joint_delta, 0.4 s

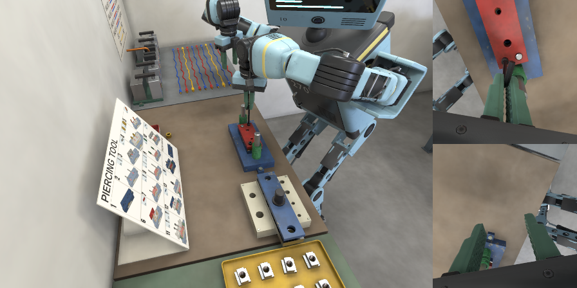R joints 155 66 -85 136 -55 103 -25, 316 -266 216, 0 1 -100, -99 -16 0, 50. L joints 147 8 -94 104 -66 84 -47, 388 -39 155, 0 0 -100, 63 -78 0, 5. Torso joints 334. Camera 885 596 681, -36 -66 -66, -85 53 -7

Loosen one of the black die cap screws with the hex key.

L500500500500500500500544
